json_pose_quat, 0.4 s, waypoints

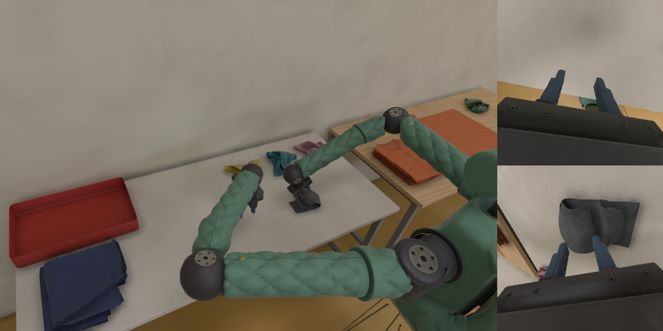R 709 53 878, 5 -55 -83, -8 83 -55, 41. L 643 420 973, 0 0 -100, 2 -100 0, 50. Base. Camera -117 912 1990, 65 -41 -65, -47 -88 9
{"right": {"position": [0.709, 0.053, 0.878], "rotation": [0.015, -0.044, 0.956, -0.289], "gripper": 0.041}, "left": {"position": [0.643, 0.420, 0.973], "rotation": [0.001, -1.000, -0.010, 0.000], "gripper": 0.050}, "base": [0.000, 0.000, 0.000]}

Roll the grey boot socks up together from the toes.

{"right": {"position": [0.711, 0.036, 0.899], "rotation": [0.006, -0.042, 0.988, -0.147], "gripper": 0.051}, "left": {"position": [0.643, 0.420, 0.972], "rotation": [0.001, -1.000, -0.011, 0.000]}, "base": [0.000, -0.001, -0.001]}
